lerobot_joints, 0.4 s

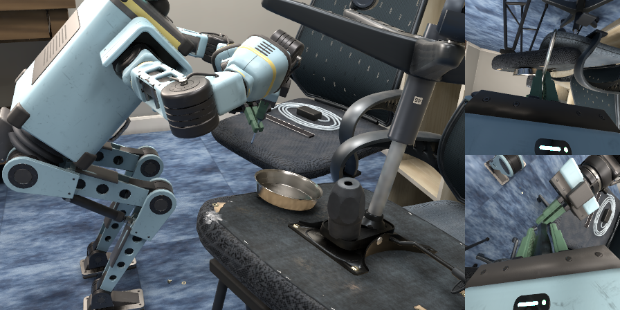R joints -4 94 61 125 124 -81 66, 421 -310 742, -3 50 -87, 46 78 43, 31. L joints 118 -2 -88 100 54 -38 23, 423 -278 677, 4 -87 -50, 100 5 0, 4. Torso joints 122. Camera -22 -1484 1227, 27 86 -44, 96 -29 1
{"right_j1.pos": -4.1, "right_j2.pos": 94.1, "right_j3.pos": 60.7, "right_j4.pos": 125.0, "right_j5.pos": 124.0, "right_j6.pos": -81.0, "right_j7.pos": 66.1, "right_grip.pos": 29, "left_j1.pos": 117.8, "left_j2.pos": -2.4, "left_j3.pos": -87.6, "left_j4.pos": 100.0, "left_j5.pos": 54.4, "left_j6.pos": -38.1, "left_j7.pos": 23.4, "left_grip.pos": 4, "t1.pos": 121.7}

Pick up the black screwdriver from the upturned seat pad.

{"right_j1.pos": -4.1, "right_j2.pos": 93.9, "right_j3.pos": 60.6, "right_j4.pos": 125.2, "right_j5.pos": 123.2, "right_j6.pos": -80.5, "right_j7.pos": 66.3, "right_grip.pos": 27, "left_j1.pos": 117.8, "left_j2.pos": -2.4, "left_j3.pos": -87.6, "left_j4.pos": 100.1, "left_j5.pos": 54.3, "left_j6.pos": -38.0, "left_j7.pos": 23.4, "left_grip.pos": 0, "t1.pos": 121.7}
